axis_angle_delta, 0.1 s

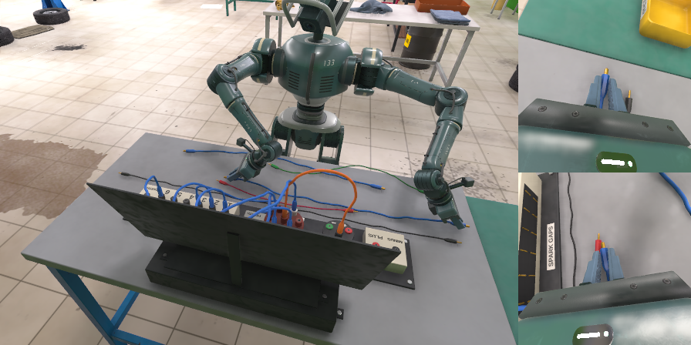R 489 -213 37, 0 -70 -71, -100 -1 2, 14. L 500 562 36, -1 69 -72, 100 2 1, 14. Base. Camera 1279 110 779, -73 -20 -65, -27 96 1

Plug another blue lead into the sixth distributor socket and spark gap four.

right position: 0.1 0.0 4.1; rotation: 0.78 -0.05 -0.62 4.1; gripper: 0.0
left position: 0.0 -0.7 4.2; rotation: -0.79 -0.03 0.61 4.1; gripper: 0.0
base: 0.0 0.0 0.0
